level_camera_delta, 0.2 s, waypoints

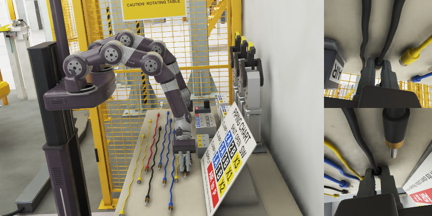R 36 684 1255, -5 74 -67, 100 1 -6, 14. L 78 682 1909, 3 75 66, -100 -1 6, 13. Base. Camera 702, -3 31 95, 100 8 0

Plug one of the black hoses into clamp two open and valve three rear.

R500450500516509492486 L500450490484490490487 B500500500
